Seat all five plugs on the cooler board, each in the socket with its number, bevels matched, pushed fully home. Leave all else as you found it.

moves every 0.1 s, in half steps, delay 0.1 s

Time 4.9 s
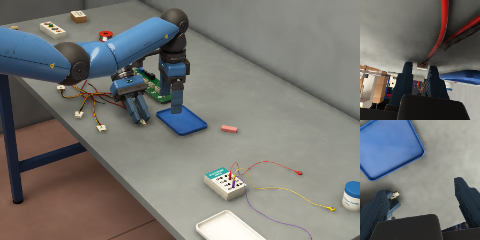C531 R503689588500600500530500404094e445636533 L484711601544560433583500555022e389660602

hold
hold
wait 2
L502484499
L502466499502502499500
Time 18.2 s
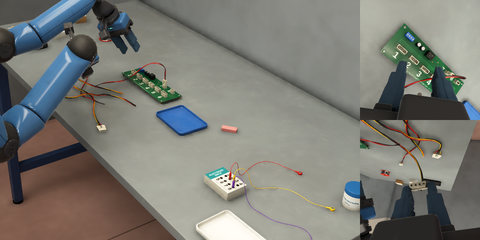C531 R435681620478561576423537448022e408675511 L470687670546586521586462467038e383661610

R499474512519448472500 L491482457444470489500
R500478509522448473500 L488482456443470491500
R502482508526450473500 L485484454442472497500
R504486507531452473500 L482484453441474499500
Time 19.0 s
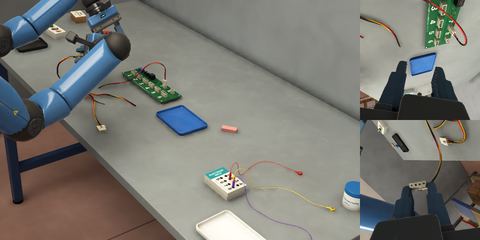C531 R437673624446545571495583444022e420666521 L464679650552579467582464545038e380660616

R514496504545468479500 L475492461439482512500
R518500504547474478500 L472494465439484512500
R520502503548478479500 L473494469439484514500
R522506502548482479500 L473496471438486515500
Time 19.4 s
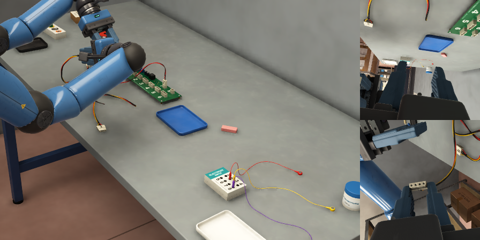C531 R440673625436530570520595477022e425662523 L458678642553561441576498565038e376660618

R526508502548490479500 L474498477438486515500
R528512501548494479500 L474500484438488515500
R530514500548500479500 L476500488439488514500
R531518499546504480500 L477504492440486516500
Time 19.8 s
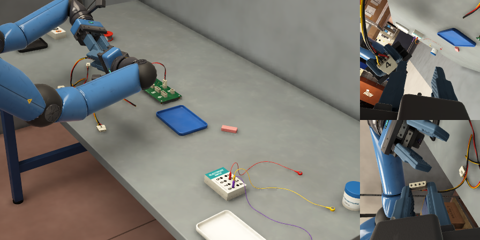C531 R446675626434513574535592515022e430658524 L452677637554534423567539564038e372662619

R533522498542508480500 L479508495442486515500
R530524498535512481500 L484508495445488511500
R522520495526512484500 L499508485457490509500
R514512497517508489500 L514506475471494506500
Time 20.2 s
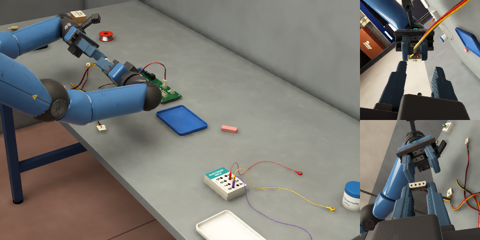C531 R453680625440499580549578538022e434655525 L449679636560506420555569546038e368664618

R507506496508504494500 L519502472486496503500
L518500475
L510500485
hold
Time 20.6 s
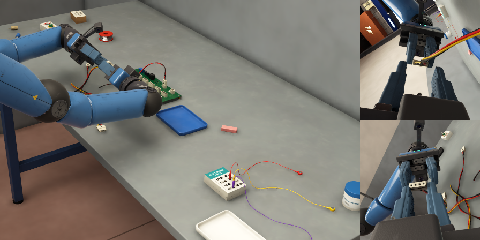C531 R454681625442498582554574540022e435655524 L452680630562500421552575541038e368667614

hold
hold
L504498491500502500494
L510498484
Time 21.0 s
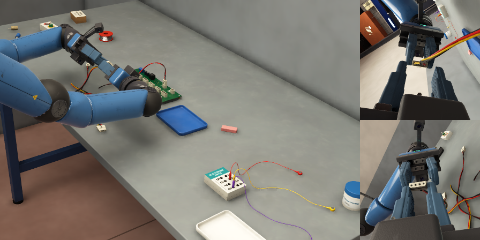C531 R454681625442498581554574540022e435655524 L453680630562500421552575541038e368667614

L511498483500502500500
L510500485498502501500
L506500490
hold
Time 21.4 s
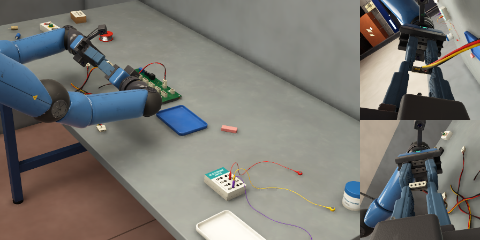C531 R454681625442498581554574540022e435655524 L455680627560499420553575539032e369667613

hold
L500498500500500500468
hold
R500500500
